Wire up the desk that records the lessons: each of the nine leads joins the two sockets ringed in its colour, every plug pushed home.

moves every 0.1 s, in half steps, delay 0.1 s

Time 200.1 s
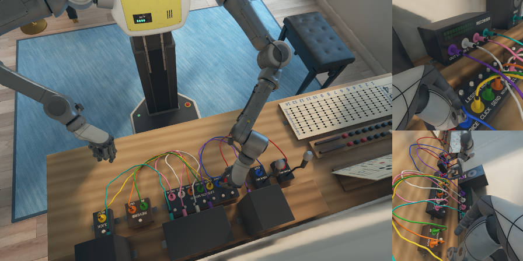C563 R422707328500587450598491484013t515530634i516572636m507547580r489543572e325632390 L532747319460591505513500599000t517459634i518442635m507451568r489453560e579672421

L494540508m500501504r500502503
L496542507
Lm500500503r500501503
hold
hold
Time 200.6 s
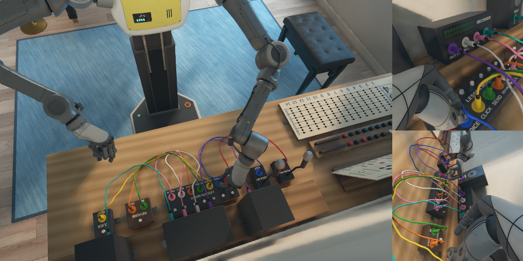C563 R422707328500587450598491484013t515530634i516571636m507547580r489543572e325632390 L532748318459591504513501599000t517460634i518443635m507452572r489455563e577673420

L494522510t500494498m500500501
L494506510t500497499i500500499m500501502r500500502
L494498508t499505500i499492500m500501505r500501504
L494494508t498510500i498487500m500500506r500501506
L496492507t498510501i498487501m500500505
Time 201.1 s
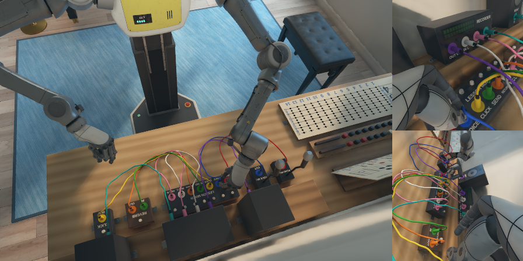C563 R422707327499587450598491484013t515530634i516572636m507547580r489543572e325632390 L532748319460591506513499599000t517461634i518441635m507453575r489456567e579672421

L499488504t499509501
L505472503t499506500i500497500
L511452502e520464499
L514426505497502497500t500501500e533450502
L515406511496504491500t500498500
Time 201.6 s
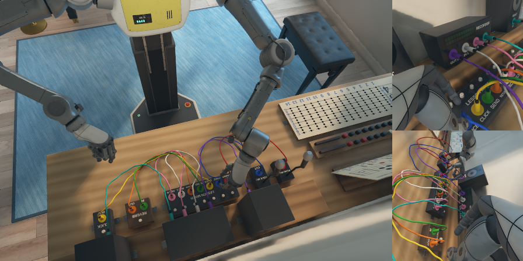C563 R422707327500587450598491484013t515530634i516572636m507547580r489543572e325631391 L532741319460591505513500599016t515473634i517429635m507453580r489456571e582669422

L513398528495506489500t500497500
L513404546496506491500
L525434568496506491500
L539466585496506491500t500503500i500497500
L552490594495508489500t499506500i500493500
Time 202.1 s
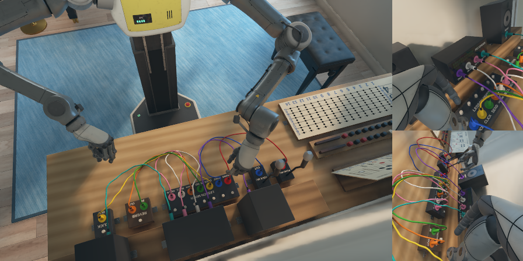C563 R422707327500587450598491484013t515530634i516571636m507547580r489543572e325631391 L537718328469595502517503598013t515471634i517428635m507453580r489456571e595657431

L562500592495508489500t499508500i500491500
L573504581496506491500t499506500i499494500
L583504570498506490500
L589504552498506490500e529442553
L587504536498506490500
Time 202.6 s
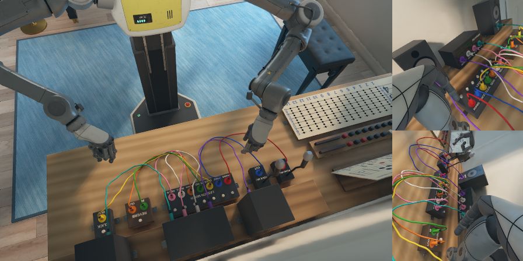C563 R422707328500587450598491484013t515530634i516572636m507547580r489543572e325631391 L555716349479598499523506597026t514479634i516420635m507453580r489456571e607649453

L569502522499504494500
L547502515499502496500
L523502509
hold
hold
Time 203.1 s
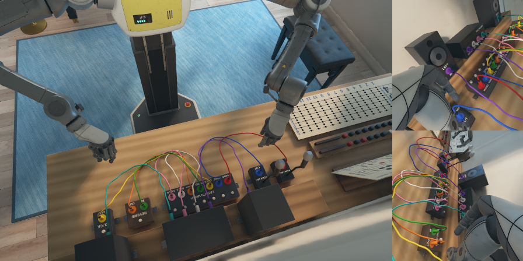C563 R422707327499587450598491484013t515530634i516572636m507547580r489543572e325631391 L571717355484599498527506596026t514479634i516420635m507453580r489456571e610641460

hold
hold
hold
L496502501
hold
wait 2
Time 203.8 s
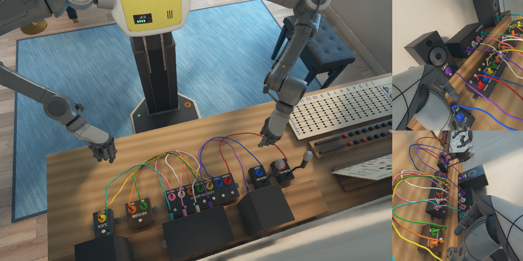C563 R422707327499587450598491484013t515530634i516572636m507547580r489543572e325631391 L571717354484599498527506596026t514479634i516420635m507453580r489456571e610641460

hold
hold
hold
hold
hold
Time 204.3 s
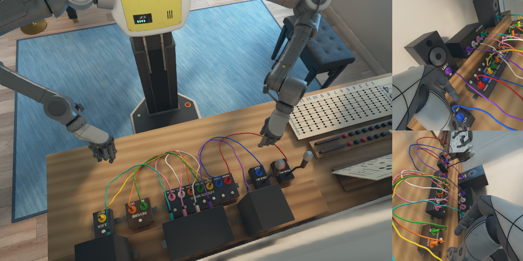C563 R422707327499587450598491484013t515530634i516571636m507547580r489543572e325631391 L570717354484599498527506596026t514479634i516420635m507453580r489456571e610641460

hold
hold
hold
hold
hold
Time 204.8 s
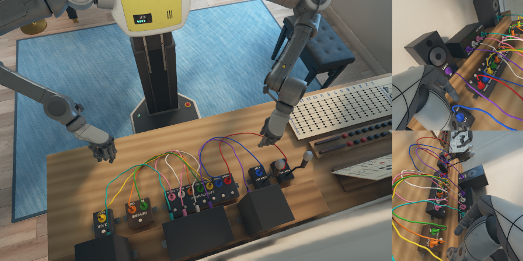C563 R422707327499587450598491484013t515530634i516572636m507547580r489543572e325631391 L570717354484599498527506596026t514479634i516420635m507453580r489456571e610641460

done
